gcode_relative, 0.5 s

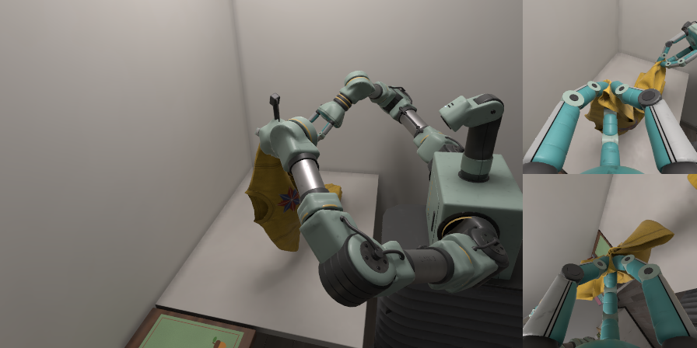R 482 -194 370, 62 45 -64, -77 17 -61, 1, tips 0 -5 147, 8 7 148, -8 6 143. L 528 69 494, 49 -80 -35, -67 -60 43, 0, tips 0 8 148, 6 -5 148, -7 -3 148. Base. Camera 242 904 871, 31 -82 -48, -95 -31 -10

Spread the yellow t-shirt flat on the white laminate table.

T1 G91 G1 X-0.4 Y11.2 Z-23.9 A1.5 B0.8 C0.8 S38.5
T2 G91 G1 X-7.4 Y-4.5 Z41.8 A10.7 B-10.6 C-6.2 S49.4
